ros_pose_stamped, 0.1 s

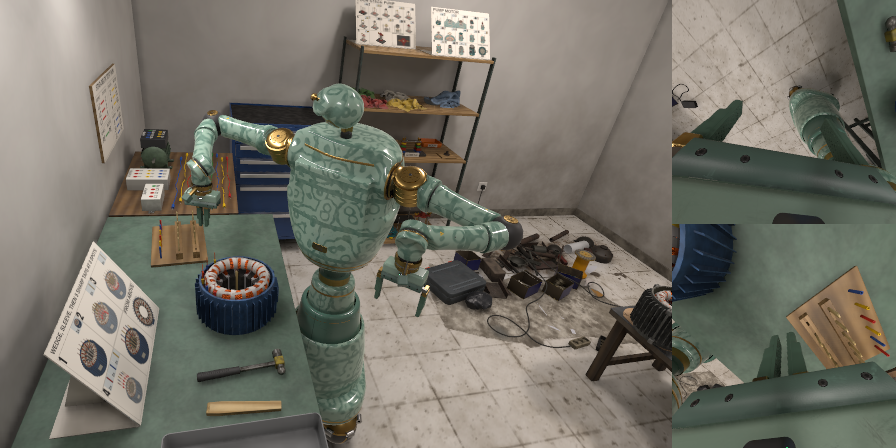R 292 -394 987, 0 1 -100, 41 -91 -1, 10. L 338 358 1040, 0 -1 -100, 0 -100 1, 110. Base. Camera 1245 585 1772, -78 -38 -49, -49 86 11
right_pose: {position: {x: 0.2924, y: -0.3944, z: 0.9871}, orientation: {x: -0.978, y: -0.210, z: 0.000, w: 0.004}}
right_gripper: {position: 0.0099}
left_pose: {position: {x: 0.3381, y: 0.3581, z: 1.0401}, orientation: {x: 1.000, y: 0.001, z: -0.002, w: 0.003}}
left_gripper: {position: 0.1100}
base: {forward: 0.0000, left: 0.0000, turn_left: 0.000}

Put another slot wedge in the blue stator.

right_pose: {position: {x: 0.2680, y: -0.4484, z: 0.9768}, orientation: {x: -0.934, y: -0.357, z: -0.002, w: 0.001}}
left_pose: {position: {x: 0.3383, y: 0.3581, z: 1.0400}, orientation: {x: 1.000, y: 0.001, z: -0.003, w: 0.003}}
